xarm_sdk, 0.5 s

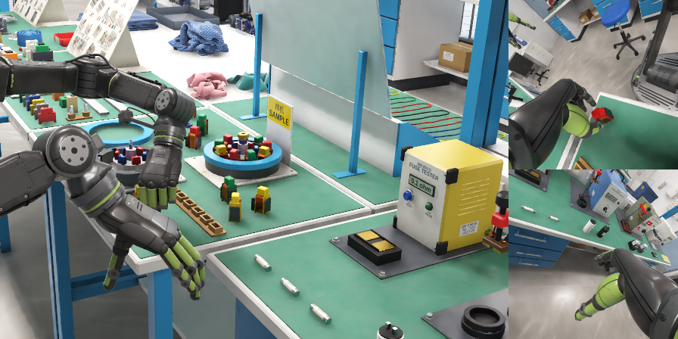R 382 -402 192, 1 1 -100, 99 -16 0, 96, tips 15 -12 123, 21 106 124, 4 106 125, -13 107 122, -28 104 102. L 411 79 66, 1 0 -100, 38 92 0, 18, tips 15 -24 125, 15 -70 126, 6 -44 74, -10 -41 66, -21 -39 60. Base. Camera 335 -1310 733, 18 91 -38, 98 -18 3
right.set_servo_cartesian([381.8, -401.6, 191.6, 179.8, -0.4, 81.0])
right.set_gripper_position(850)
right.move_thumb(15.0, -12.0, 123.1)
right.move_index(21.1, 105.6, 124.2)
right.move_middle(4.0, 106.2, 125.3)
right.move_ring(-12.5, 106.7, 121.6)
right.move_little(-28.2, 104.4, 102.2)
left.set_servo_cartesian([411.4, 79.0, 65.7, 179.8, 0.2, 157.4])
left.set_gripper_position(158)
left.move_thumb(15.0, -23.9, 124.5)
left.move_index(15.3, -69.8, 125.8)
left.move_middle(6.1, -43.8, 74.3)
left.move_ring(-9.6, -40.5, 65.9)
left.move_little(-21.4, -38.7, 60.0)
base.move(0.0, 0.0, 0.0)

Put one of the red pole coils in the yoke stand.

right.set_servo_cartesian([381.8, -401.7, 191.6, 179.8, -0.4, 81.0])
left.set_servo_cartesian([411.6, 78.2, 61.0, 179.8, 0.3, 157.4])
left.set_gripper_position(86)
left.move_thumb(15.0, -29.8, 124.5)
left.move_index(14.9, -63.0, 125.8)
left.move_middle(5.7, -43.9, 73.5)
left.move_ring(-9.6, -40.6, 65.5)
left.move_little(-21.2, -38.6, 59.9)
